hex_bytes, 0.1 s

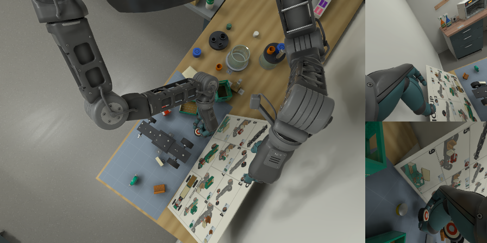R 74 1005 134, -44 81 -38, 65 1 -76, 18, tips 15 23 124, 15 69 125, 6 44 69, -10 40 61. L 173 633 4, 0 100 0, 32 0 95, 35, tips 15 -12 124, 15 -81 125, 7 -44 74, -10 -40 66. Base. Camera 1040, 1 99 17, 100 -1 0

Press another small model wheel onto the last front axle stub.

7597FF71F800800800F648008008008008008008008008008008077F4800800800800800800A12800800800800800800800800800800800800800800800
